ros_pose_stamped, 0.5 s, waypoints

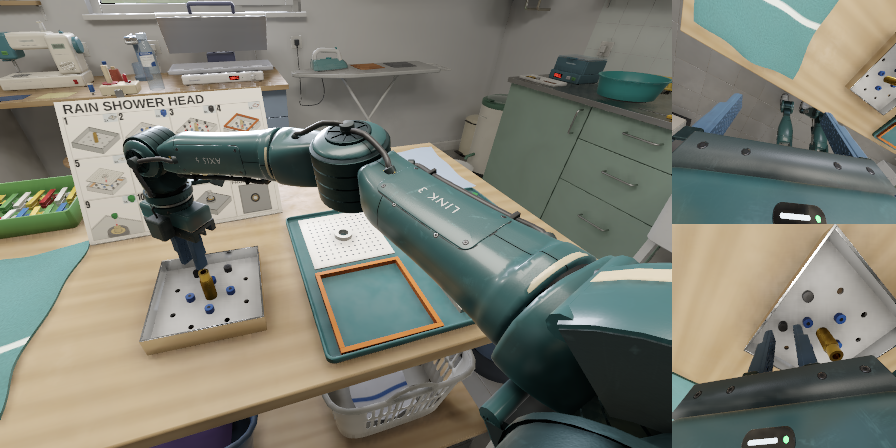R 605 -77 51, 0 0 -100, -86 -50 0, 27. L 481 244 253, 0 0 -100, 0 -100 0, 110. Base. Head -35 36. Camera 102 -49 442, 67 -46 -59, -57 -82 0
right_pose: {position: {x: 0.6049, y: -0.0774, z: 0.0507}, orientation: {x: -0.867, y: 0.498, z: 0.001, w: 0.000}}
right_gripper: {position: 0.0265}
left_pose: {position: {x: 0.4806, y: 0.2444, z: 0.2533}, orientation: {x: 1.000, y: 0.001, z: 0.000, w: 0.000}}
left_gripper: {position: 0.1100}
base: {forward: 0.0000, left: 0.0000, turn_left: 0.000}
head: {pan: -0.603, tilt: 0.626}

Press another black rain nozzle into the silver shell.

right_pose: {position: {x: 0.5588, y: -0.1609, z: 0.0968}, orientation: {x: -0.864, y: 0.504, z: -0.002, w: 0.001}}
left_pose: {position: {x: 0.4805, y: 0.2442, z: 0.2532}, orientation: {x: 1.000, y: 0.001, z: 0.000, w: 0.000}}
